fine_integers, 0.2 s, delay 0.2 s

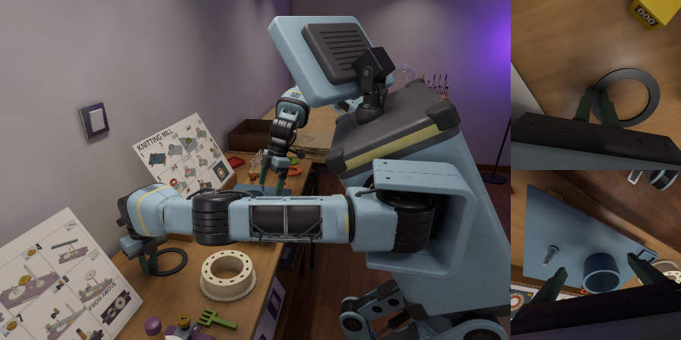R 420 -137 131, 19 17 -97, -66 76 1, 110. L 685 207 12, 0 0 -100, -48 -88 0, 17. Base. Camera 168 761 620, 29 -86 -41, -95 -30 -4
41994,-13741,13052,-10115,27122,1404,11000,68451,20680,1202,30419,-7797,-7,1677,0,0,0

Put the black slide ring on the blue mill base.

42023,-13740,13044,-10116,27123,1404,11000,68418,20640,3163,30395,-7788,-26,1209,-23,18,3
